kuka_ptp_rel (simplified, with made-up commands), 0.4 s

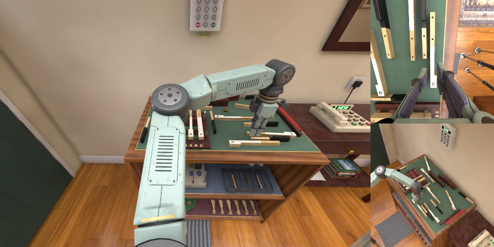R joints 16 108 88 80 73 95 17, 535 -489 106, 0 0 -100, -91 41 0, 22. Torso joints 619. Base. Camera 234 -34 519, 71 -31 -64, -40 -92 0

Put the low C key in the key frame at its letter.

PTP_REL {A1 -0.10, A2 -0.73, A3 0.58, A4 0.69, A5 0.61, A6 -0.78, A7 -0.21}
